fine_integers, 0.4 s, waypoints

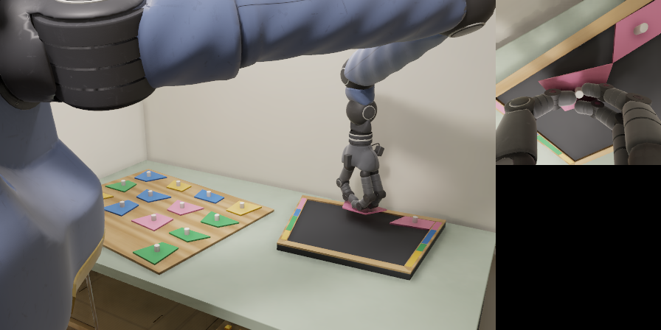R 713 -663 57, -1 -3 -100, -81 -58 3, 1, tips 0 -14 159, 15 14 161, -15 5 158. Base. Camera -517 -470 600, 94 8 -33, 8 -100 0
71261,-66317,5737,27610,-14192,48,125,0,-1440,15855,1517,1412,16136,-1517,457,15789,0,0,0

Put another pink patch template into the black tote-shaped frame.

72155,-71185,5245,28965,-10650,134,0,0,-868,15531,1517,518,15732,-1517,515,15799,20,-13,0
